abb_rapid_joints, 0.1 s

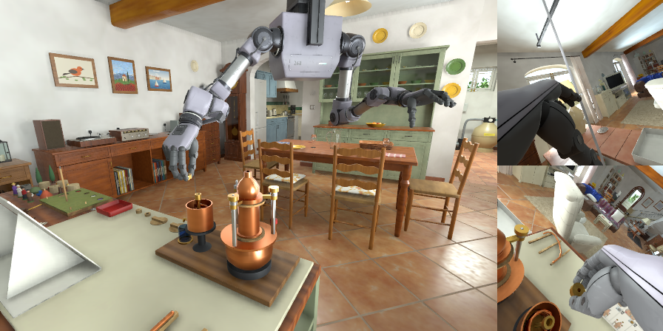R joints -2 42 94 19 -61 42, 468 -561 283, 0 1 -100, 83 -55 0, 20, tips 14 29 124, 22 63 125, 5 63 125, -12 43 56, -28 40 51. L joints -20 6 135 11 -35 12, 456 249 426, 66 -26 -71, -75 -13 -65, 96, tips 15 12 123, 26 -105 124, 5 -106 125, -16 -106 122, -40 -102 103. Torso joints 706. Base. Camera 1130 -549 467, -94 23 -25, 24 97 -1
T_ROB_R: MoveAbsJ [-2.2,42.2,93.8,18.6,-61.4,42.2], vmax, fine, tool0;
T_ROB_R: g_MoveTo 19.6;
T_ROB_R: Set_thumb [14.3,28.5,124.5];
T_ROB_R: Set_index [21.9,62.9,125.5];
T_ROB_R: Set_middle [5.0,63.4,124.7];
T_ROB_R: Set_ring [-11.8,43.0,55.7];
T_ROB_R: Set_little [-27.8,40.3,50.8];
T_ROB_L: MoveAbsJ [-20.0,5.9,134.7,11.4,-34.6,11.8], vmax, fine, tool0;
T_ROB_L: g_MoveTo 96.0;
T_ROB_L: Set_thumb [15.0,12.0,123.1];
T_ROB_L: Set_index [25.9,-105.4,124.4];
T_ROB_L: Set_middle [5.0,-106.2,125.3];
T_ROB_L: Set_ring [-16.1,-106.3,121.7];
T_ROB_L: Set_little [-39.7,-102.0,103.2];
Set_torso [706.0];
Set_base [0.0,0.0,0.0];

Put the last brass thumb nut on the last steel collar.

T_ROB_R: MoveAbsJ [-2.3,42.4,93.8,18.8,-61.3,42.3], vmax, fine, tool0;
T_ROB_R: g_MoveTo 4.7;
T_ROB_R: Set_thumb [15.6,39.9,121.9];
T_ROB_R: Set_index [20.9,55.6,123.4];
T_ROB_R: Set_middle [5.0,59.4,123.4];
T_ROB_R: Set_ring [-11.7,43.1,55.7];
T_ROB_R: Set_little [-27.6,40.4,50.8];
T_ROB_L: MoveAbsJ [-20.0,5.5,134.8,11.5,-34.7,11.4], vmax, fine, tool0;
Set_base [0.5,44.7,0.0];
